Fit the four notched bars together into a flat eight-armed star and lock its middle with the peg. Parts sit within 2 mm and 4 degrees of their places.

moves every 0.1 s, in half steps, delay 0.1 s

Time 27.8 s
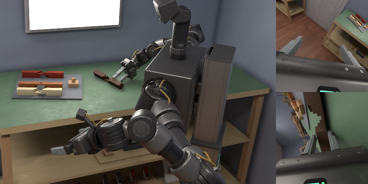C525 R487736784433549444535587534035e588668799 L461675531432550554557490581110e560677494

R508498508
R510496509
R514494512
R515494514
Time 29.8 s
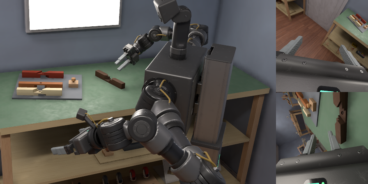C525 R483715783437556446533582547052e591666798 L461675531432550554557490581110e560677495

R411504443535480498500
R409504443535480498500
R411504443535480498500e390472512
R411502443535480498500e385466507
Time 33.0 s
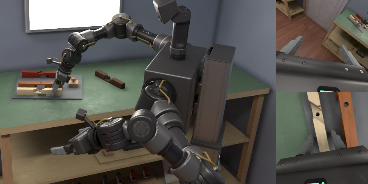C525 R411737737456590495487499599052e492653767 L461675531432550554557490581110e560677494

R500500500500500500460
R500500500500500500460
R500500500500500500460
R500500500500500500460
R500500500500500500464
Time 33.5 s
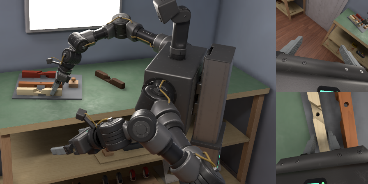C525 R411737737456590495488499599026e492653767 L461675531432550554557490581110e560677494

hold
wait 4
R502482500
R505460503
R518430513500502500500e523450514
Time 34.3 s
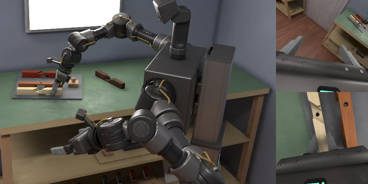C525 R411734737457590495487499599026e493651768 L461675531432550554557490581110e560677494

R537416524500504500500e542440529
R564426542e562448548
R584452554498504500500
R595480565498504500500
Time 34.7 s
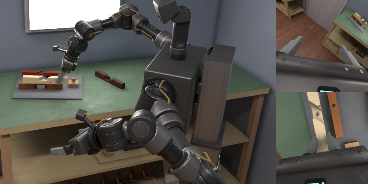C525 R422720744456590496490499599026e504642776 L461675531432549554557490581110e560677495

R601494566498504500500
R601500566500504500500
R601500566500504500500
R604500565500504498500
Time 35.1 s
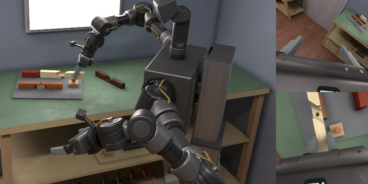C525 R441719757456590497493500600026e523643789 L461675531432550554557490581110e560677495

R603500567500504500500e612512546
R601500566500504500500e612514538
R601500566500504500500
R602500564500504500500
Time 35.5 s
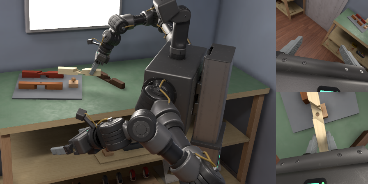C525 R461719770456590498495500600026e545646798 L461675531432550554557490581110e560677495

R602500564500506500500
R599500566
R598502563500504498500
R596506563500504498500
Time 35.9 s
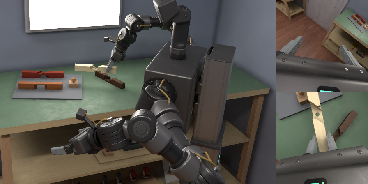C525 R481720784456590499498500600026e569654801 L461675531432550554558490581110e560677495

R589514557500504500500
R566532543
R539548526500502500500
R516546510
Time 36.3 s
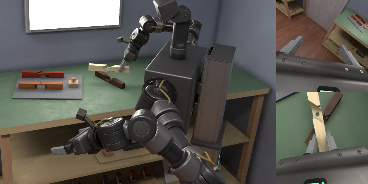C525 R494725792456590500500500600026e584663800 L461675531432549554557490581110e560677494

R505534503
R500514500
hold
hold
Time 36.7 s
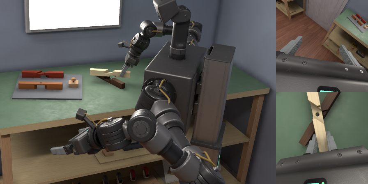C525 R495730793457590500500500600026e585664800 L461675531432550554557490581110e560677494

R500500500
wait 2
R498502500
R498506500
R498510500
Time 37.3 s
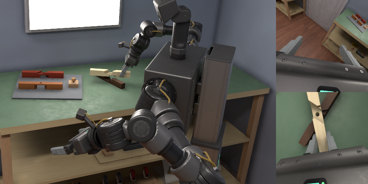C525 R495730793457590500500500600026e585664800 L461675531432550554557490581110e560677495

R500510500
R500510500
R500510500
R500510500
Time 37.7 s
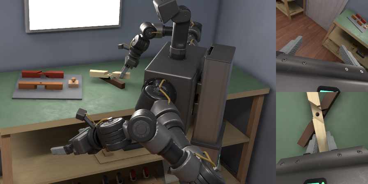C525 R495733793457590500500500600026e585664800 L461675531432550554557490581110e560677495

R500510500
R500510500
R500510500
R500510500
